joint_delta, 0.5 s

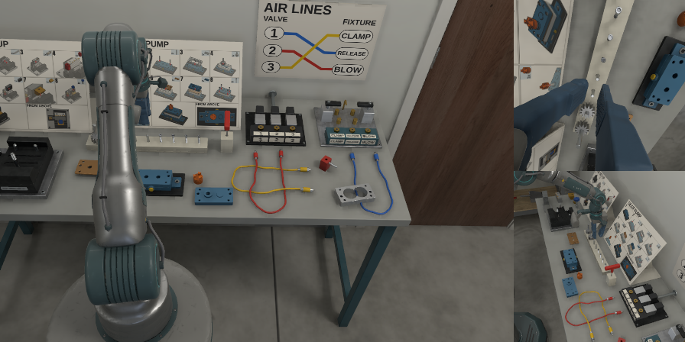R joints -24 48 79 0 54 -83, 627 271 975, 0 0 -100, -96 -30 0, 19. Torso joints 244. Camera -329 -312 1928, 66 14 -73, 27 -96 6

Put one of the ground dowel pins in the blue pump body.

R500496497500507500500 T470
